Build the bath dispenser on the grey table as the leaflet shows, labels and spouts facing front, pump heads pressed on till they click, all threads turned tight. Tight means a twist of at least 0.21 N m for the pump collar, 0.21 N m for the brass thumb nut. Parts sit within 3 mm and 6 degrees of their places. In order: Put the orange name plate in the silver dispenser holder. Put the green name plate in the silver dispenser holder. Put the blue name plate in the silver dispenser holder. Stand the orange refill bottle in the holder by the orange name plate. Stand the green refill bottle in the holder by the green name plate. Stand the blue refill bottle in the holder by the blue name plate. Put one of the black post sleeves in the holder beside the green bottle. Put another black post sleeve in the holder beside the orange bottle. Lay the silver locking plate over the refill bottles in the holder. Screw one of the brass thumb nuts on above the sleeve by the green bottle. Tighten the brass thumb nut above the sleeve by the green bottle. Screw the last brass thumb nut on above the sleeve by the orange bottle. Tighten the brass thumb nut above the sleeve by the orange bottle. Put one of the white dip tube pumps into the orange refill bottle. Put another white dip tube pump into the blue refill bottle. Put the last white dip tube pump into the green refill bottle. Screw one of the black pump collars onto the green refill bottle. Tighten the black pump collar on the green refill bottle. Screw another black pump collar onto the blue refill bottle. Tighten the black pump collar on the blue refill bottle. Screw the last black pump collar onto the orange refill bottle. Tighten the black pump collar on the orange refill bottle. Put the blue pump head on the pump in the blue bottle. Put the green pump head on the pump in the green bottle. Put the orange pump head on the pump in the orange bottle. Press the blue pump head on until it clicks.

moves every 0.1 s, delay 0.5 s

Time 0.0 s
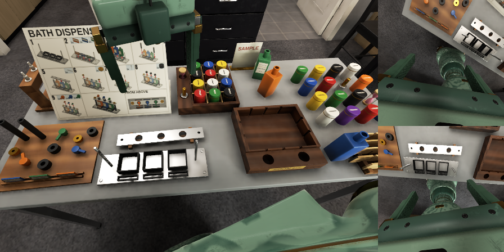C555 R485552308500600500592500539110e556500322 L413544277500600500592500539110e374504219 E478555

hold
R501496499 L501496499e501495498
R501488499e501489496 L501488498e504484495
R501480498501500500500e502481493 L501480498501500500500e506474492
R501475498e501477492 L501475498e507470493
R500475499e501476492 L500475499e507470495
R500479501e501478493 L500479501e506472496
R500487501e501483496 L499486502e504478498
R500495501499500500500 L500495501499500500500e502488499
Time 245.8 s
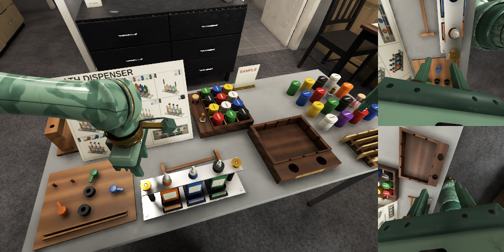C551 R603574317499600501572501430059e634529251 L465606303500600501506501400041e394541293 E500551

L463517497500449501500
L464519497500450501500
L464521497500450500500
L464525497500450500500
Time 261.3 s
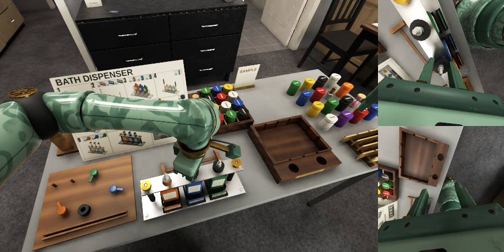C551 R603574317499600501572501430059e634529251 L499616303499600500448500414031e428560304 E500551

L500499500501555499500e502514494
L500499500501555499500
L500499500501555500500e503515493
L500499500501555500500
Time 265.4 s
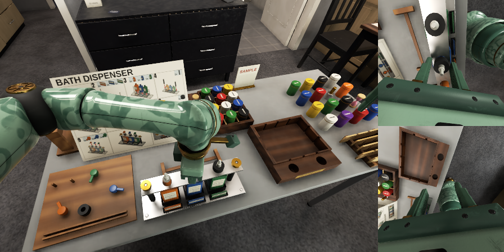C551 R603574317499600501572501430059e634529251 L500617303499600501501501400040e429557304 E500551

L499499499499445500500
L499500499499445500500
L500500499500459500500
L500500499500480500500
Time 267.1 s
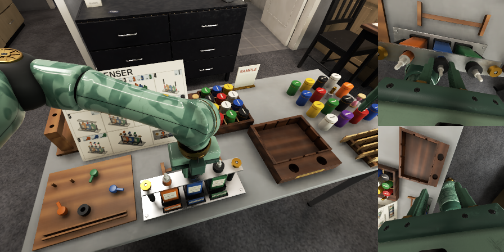C551 R603574317499600501572501430059e634529251 L500616303499600501597501522031e430544307 E500551

L500500500500556500500
L500500500500556500500
L500500500500555500500
L500500499501555499500e498516496
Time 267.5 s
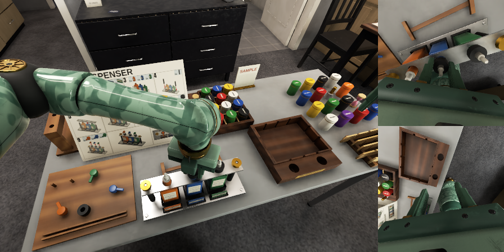C551 R603574317499600501572501430059e634529251 L500616303499600500592501461031e430548306 E500551

L499500499501555499500
L500500500500555500500
L500500500500555500500e500514495
L500500500500555500500
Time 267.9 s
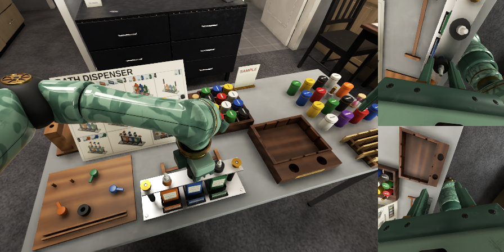C551 R603574317499600501572501430059e634529251 L500616303499600500535501406031e429554305 E500551

L499500500501555499500
L500499500501556499500e500515495
L500499500501556500500
L500499500501555500500
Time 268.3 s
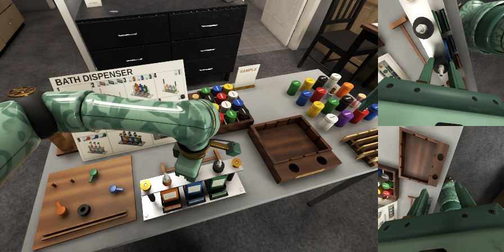C551 R603574317499600501572501430059e634529251 L500616303499600500457500410031e428560304 E500551

L500499500500555499500e501515494
L500499500500555499500
L500499500501555500500
L500499500501555500500e503514493
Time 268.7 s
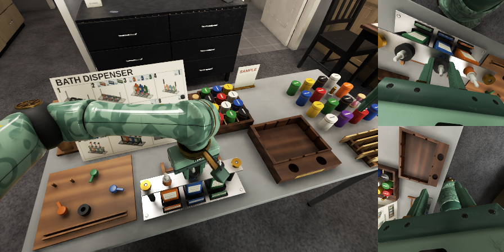C551 R603574317499600501572501430059e634529251 L500617303499600500405499469031e428566302 E500551

L500499500501556500500
L500499500501556499500
L500499500500555499500e504515492
L500499500500555500500
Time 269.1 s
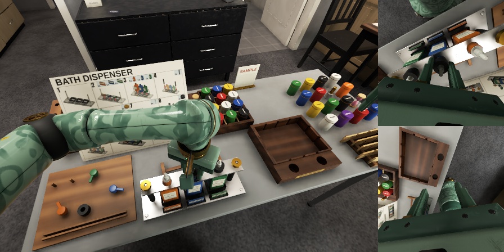C551 R603574317499600501572501430059e634529251 L500617303499600500412499547031e429572299 E500551

L500499500501541500500
L500499500501520500500
hold
L500499500500500500500
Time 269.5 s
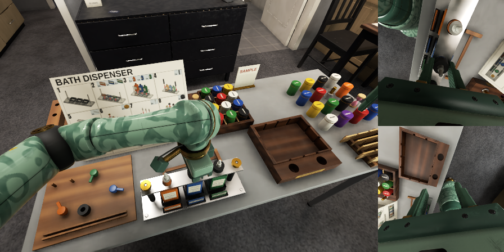C551 R603574317499600501572501430059e634529251 L500617303499600500473499596031e430578296 E500551

L500499500500499500510
L500499500500500500509
hold
hold
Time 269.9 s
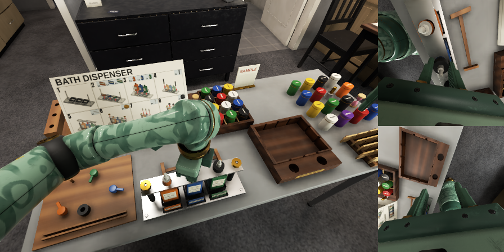C551 R603574317499600501572501430059e634529251 L500617303499600500529500596031e431582294 E500551

hold
L500500499500486500500
L500500499500466500500e497493503
L499500500500453500500
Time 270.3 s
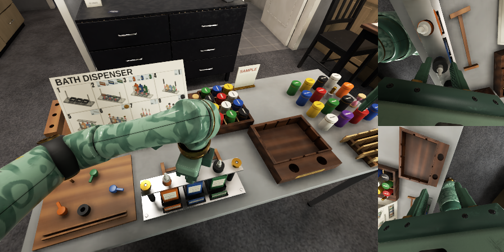C551 R603574317499600501572501430059e634529251 L500617303499600500530500596041e432581294 E500551

L499499500500448500500
L500499500500448500500e497488507
L500499500500448500500
L500500499500448500500
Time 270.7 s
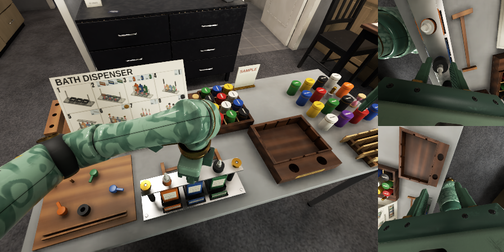C551 R603574317499600501572501430059e634529251 L500617303499600500516500599040e431581294 E500551

L500499499500448500500
L500499499499448500500e499489505
L500500500499448500500
L499500500500448500500
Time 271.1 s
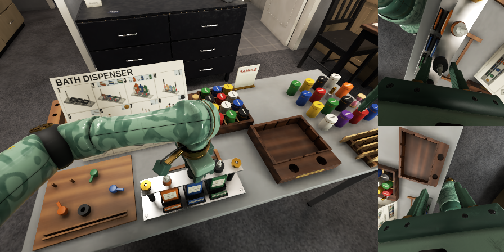C551 R603574317499600501572501430059e634529251 L500617303499600500445499584040e430576297 E500551

L499499500500448501500
L500499499499448500500e500488505
L500500499499448500500
L500500500500448500500
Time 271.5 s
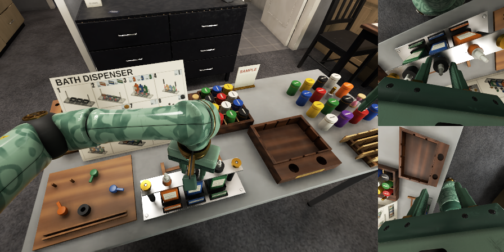C551 R603574317499600501572501430059e634529251 L500617303499600500403499522040e429571300 E500551

L500499500500448501500e501488504
L500499499500448500500
L500500499500448500500
L500500500499448500500
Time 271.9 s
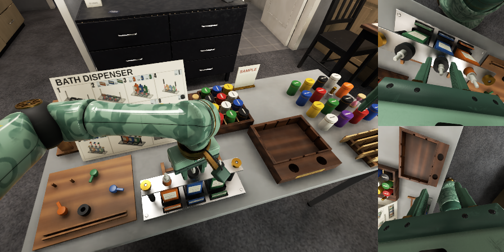C551 R603574317499600501572501430059e634529251 L500617303499600500414499449040e428565302 E500551

L500499499499448500500e501489503
L500499499500447500500
L500500499500448500500
L499499500500461500500
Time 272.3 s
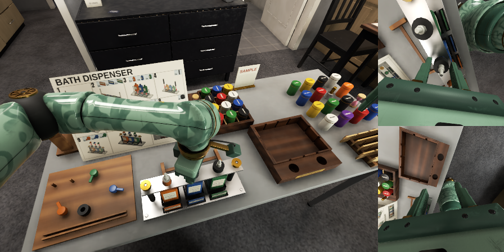C551 R603574317499600501572501430059e634529251 L500617303499600501473501404040e428560304 E500551

L499499500499481500500
hold
L500500500500500500500
hold
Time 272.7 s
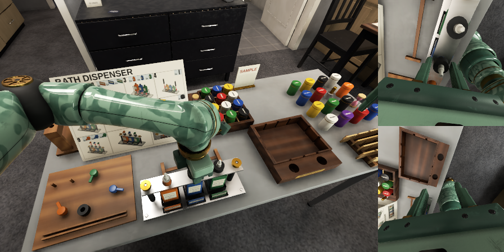C551 R603574317499600501572501430059e634529251 L500617303499600501547501412040e429555305 E500551

hold
hold
hold
L501499499
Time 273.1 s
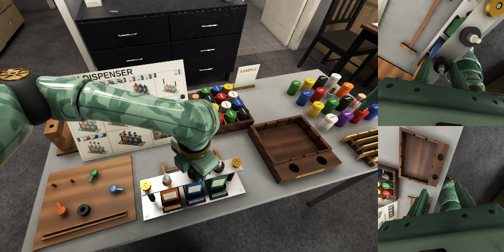C551 R603574317499600501572501430059e634529251 L500617303499600500568501427040e429552305 E500551

hold
hold
L499500500500500500481
hold
L500500499
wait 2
